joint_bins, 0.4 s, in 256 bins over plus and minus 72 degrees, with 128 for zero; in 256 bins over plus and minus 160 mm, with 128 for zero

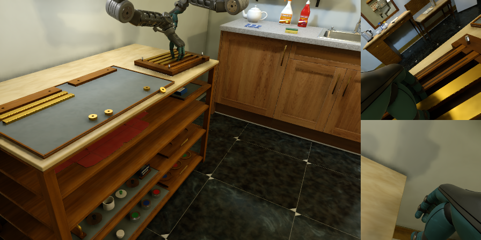R joints -31 16 3 126 11 -58 8, 364 -292 974, 0 0 -100, 100 0 0, 26, tips 15 27 124, 24 67 125, 6 67 125, -10 40 66. L joints 15 3 -79 81 -128 82 84, 113 -109 859, 1 -1 -100, 97 24 0, 17, tips 14 -30 124, 24 -62 125, 6 -62 125, -10 -43 56. Torso joints 579. Base. Camera -983 887 1295, 62 -60 -50, -67 -74 5

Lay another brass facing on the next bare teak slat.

128 128 128 128 128 128 128 69 128 128 128 128 128 128 128 128 128 128 128 128 128 128 128 128 128 128 128 67 126 140 130 129 121 130 128 120 130 128 128 128 128 128 128 128
